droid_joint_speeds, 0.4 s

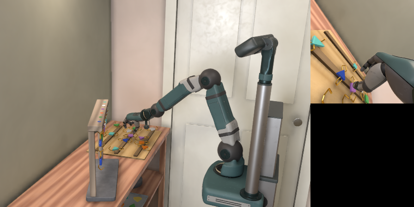R joints 16 16 116 -12 -21, 639 -161 86, 34 -31 -89, 94 3 35, 23, tips 15 20 125, 15 74 126, 6 43 74. Torso joints 468. Base. Camera -97 1491 798, 32 -90 -30, -94 -34 3

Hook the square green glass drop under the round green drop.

[0.30, 0.49, -0.92, 0.89, -0.32, 0.76, 0.000, 0.000, 0.000, 0.000, 0.000, 0.000, 0.000, 0.000, 0.000, 0.000, 0.000, 0.000, 0.000]
